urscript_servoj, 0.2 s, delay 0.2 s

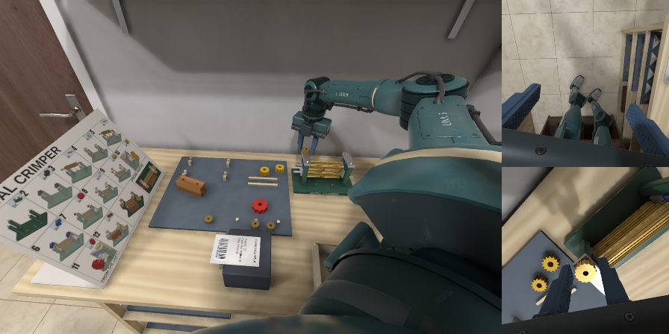R joints 88 74 -106 61 -81 74 60, 427 -613 127, 0 0 -100, -97 -26 0, 33. L joints 104 76 -89 121 -80 100 -105, 360 329 298, 0 0 -100, 49 -87 0, 110. Torso joints 500. Base. Head -42 41. Camera 92 -56 586, 56 -51 -66, -67 -74 0
servoj([1.5278, 1.2924, -1.8457, 1.0588, -1.4211, 1.2956, 1.0533]) # right
rq_move(178) # right
servoj([1.8136, 1.3339, -1.5552, 2.1134, -1.3921, 1.7536, -1.8351]) # left
rq_move(0) # left
set_torso([0.500])
set_base([0.000, 0.000, 0.0000])
set_head([-0.7331, 0.7153])

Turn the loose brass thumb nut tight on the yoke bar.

servoj([1.5525, 1.2967, -1.8778, 1.0711, -1.4156, 1.2823, 0.0933]) # right
set_base([0.000, 0.000, 0.0001])
